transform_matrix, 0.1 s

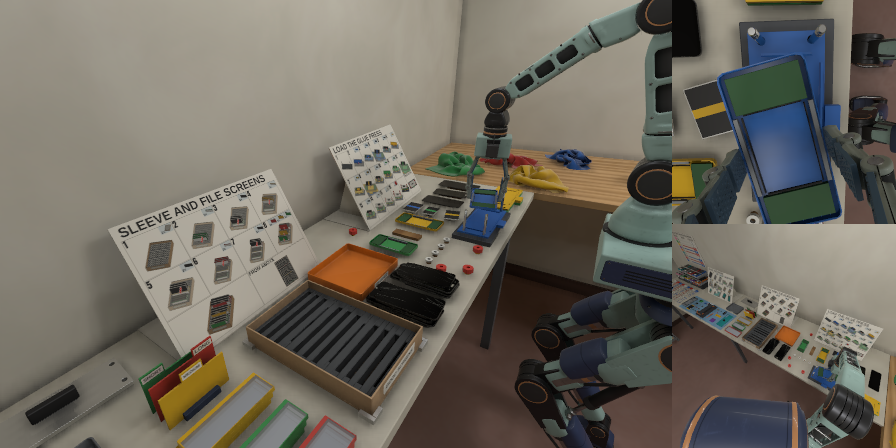R 415 -14 939, 2 1 -100, -97 -23 -2, 76. Base. Camera 159 1088 1360, 55 -71 -44, -80 -59 -5
matrix: 0.235 -0.972 0.015 0.415 -0.972 -0.235 0.007 -0.014 -0.003 -0.016 -1.000 0.939; gripper: 0.076
base: 0.000 0.000 0.000

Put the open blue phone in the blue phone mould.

matrix: 0.078 -0.997 0.007 0.410 -0.997 -0.078 -0.002 -0.020 0.003 -0.007 -1.000 0.899; gripper: 0.072
